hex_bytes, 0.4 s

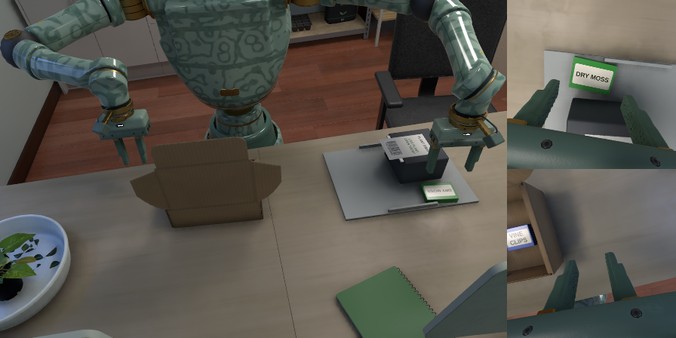R -349 623 676, 1 99 -17, -100 0 -6, 34. L 400 654 616, -1 100 -9, -100 -1 1, 77. Base. Camera 1510, -6 71 70, 100 8 0

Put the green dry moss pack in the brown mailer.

800800800800800800B027E581BAA77E58017E133A800800800
